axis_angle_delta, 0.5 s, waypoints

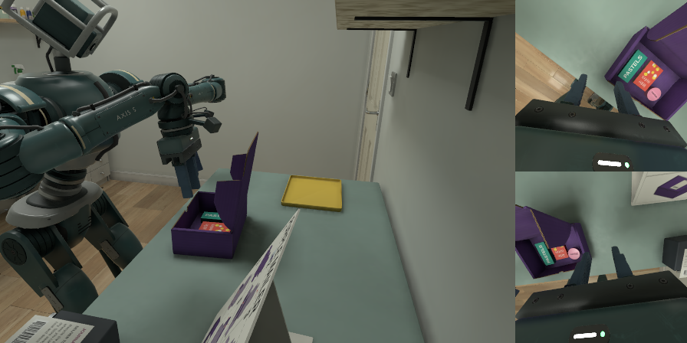R 469 -198 223, 17 1 -99, 7 -100 1, 38. L 352 121 158, 24 14 -96, 47 -88 -1, 50. Base. Camera 757 -839 523, -20 91 -35, 97 22 2

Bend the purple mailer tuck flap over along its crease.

right position: 0.0 0.0 0.0; rotation: 0.05 -1.00 0.07 0.1
left position: 0.0 0.0 0.0; rotation: 0.78 0.60 0.19 0.1
base: 0.0 -0.3 1.0
